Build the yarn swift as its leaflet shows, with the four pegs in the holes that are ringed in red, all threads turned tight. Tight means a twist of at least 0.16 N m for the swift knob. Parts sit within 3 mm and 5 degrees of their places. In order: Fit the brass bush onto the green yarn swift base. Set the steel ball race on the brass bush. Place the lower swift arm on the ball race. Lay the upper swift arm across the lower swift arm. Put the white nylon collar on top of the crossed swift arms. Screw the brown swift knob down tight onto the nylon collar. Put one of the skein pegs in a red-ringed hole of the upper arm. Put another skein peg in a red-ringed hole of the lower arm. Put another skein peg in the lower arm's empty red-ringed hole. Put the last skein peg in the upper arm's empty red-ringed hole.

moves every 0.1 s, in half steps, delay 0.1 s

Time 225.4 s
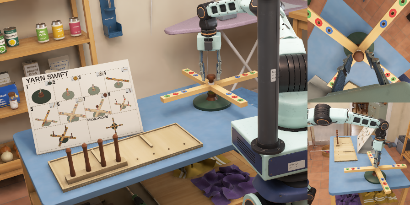C524 R546685717500600500598500481050e588598642

R500500500500500500460
R500500500500500500460
R500500500500500500461
hold
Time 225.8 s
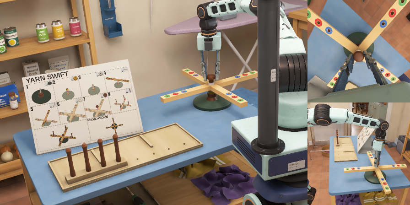C524 R546685717500600500598500481036e588598642

hold
R500500500500508500500
R500500500500546500500
R500500500501586502500
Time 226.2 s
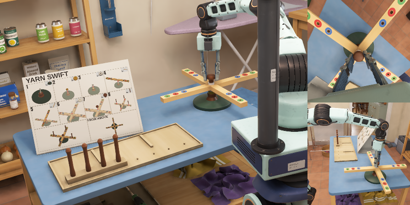C524 R546685717500600500597500474036e588598642

R500500500501602502500
R500500500501606502500
R500500500501608502500e494492496
R500500500501608502500
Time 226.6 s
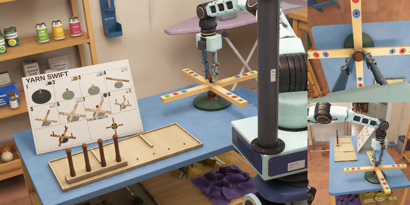C524 R546685717500600500552500414036e585596641

R501500497501606502500
R501500497503606501500
R501500497502608499500
R501500497500608500500
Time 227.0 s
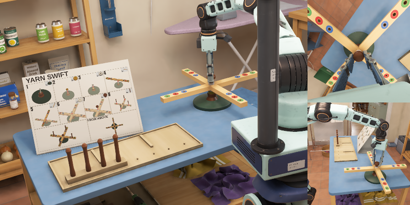C524 R546685718500600500474500403036e582594640

R501500497500608500500
R500500496500606500500e491492495
R500500496500608500500
R500500496500606500500
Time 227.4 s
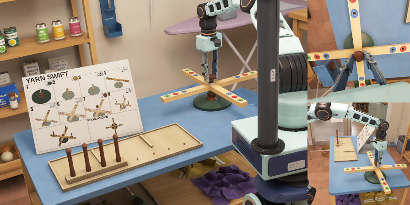C524 R546685718500600500412500452036e579593639

R499500494500608500500
R499500494500606500500
R497500495500592500500
R497500495499576503500
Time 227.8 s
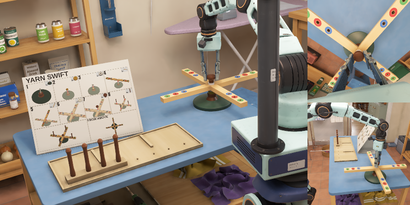C524 R546685718501600501404501528036e576591638

R497500495499570503500
R498500496500572500500
R498498496500572500500
R500498500500566500500
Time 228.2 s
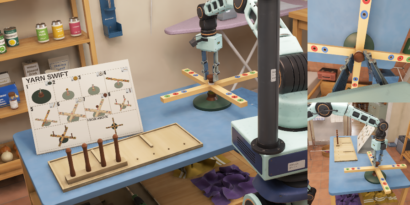C524 R546686717501600500431500573036e573590637

R502498499500542500500
hold
R502498499
hold
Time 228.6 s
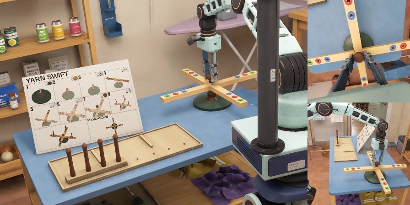C524 R546686717500600500451500587036e571590637

R502498499500502500514
hold
hold
hold
R500498500
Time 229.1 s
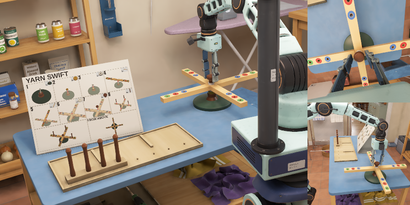C524 R546685717500600500452500587050e571590637

R500482500
R499460498e509486496
R495438494500498500500
R492422488500492500500
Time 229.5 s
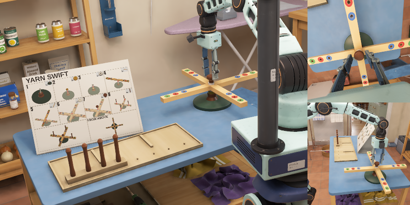C524 R546681717500600500452500588050e572588636

R478418473501482497500
R468426455502472495490
R464442451502464495500
R467458454503464496500
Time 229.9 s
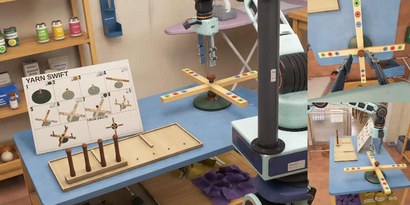C524 R541664711502600502441500581049e571577630

R467470458503464496500
R468476455503462496500
R468480455503462496500
R468482455503464496500
